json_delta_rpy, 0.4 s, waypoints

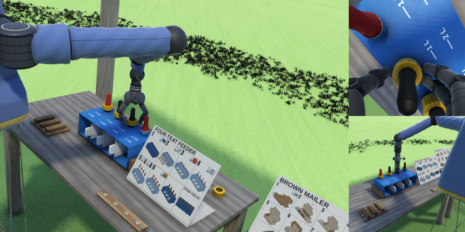R 781 -204 184, 0 0 -100, -64 77 0, 65, tips 0 -45 177, 15 43 178, -15 43 178. Base. Camera -664 -1280 1093, 79 45 -43, 55 -83 14

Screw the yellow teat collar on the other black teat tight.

{"arm": {"position": {"x": -0.5, "y": 1.5, "z": 1.1}, "rotation": {"roll": -0.2, "pitch": 0.0, "yaw": 46.9}, "thumb": {"thumb_x": 0.0, "thumb_y": -0.2, "thumb_z": 0.0}, "index": {"index_x": 0.0, "index_y": 1.2, "index_z": 0.1}, "middle": {"middle_x": 0.0, "middle_y": 0.3, "middle_z": 0.0}}, "base": {"forward": 0.0, "left": -0.3, "turn_left": 0.0}}
